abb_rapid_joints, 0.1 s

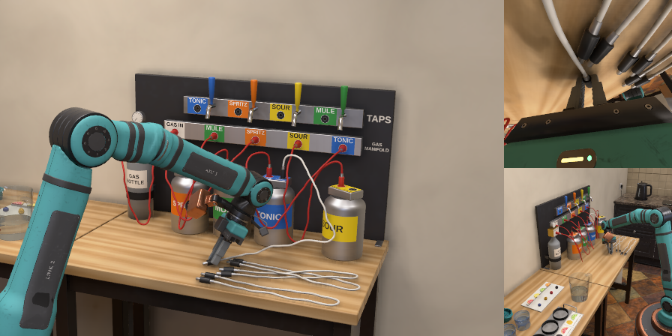R joints 47 16 101 11 92 -160, 514 -420 798, -19 47 -86, -93 -37 1, 14. Camera -1212 -557 1493, 97 2 -24, 3 -100 3
MoveAbsJ [46.6,16.0,100.5,10.6,91.7,-160.4], vmax, fine, tool0;
g_MoveTo 14.4;

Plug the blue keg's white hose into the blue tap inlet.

MoveAbsJ [46.5,15.2,99.4,10.6,93.3,-159.7], vmax, fine, tool0;
g_MoveTo 0.0;
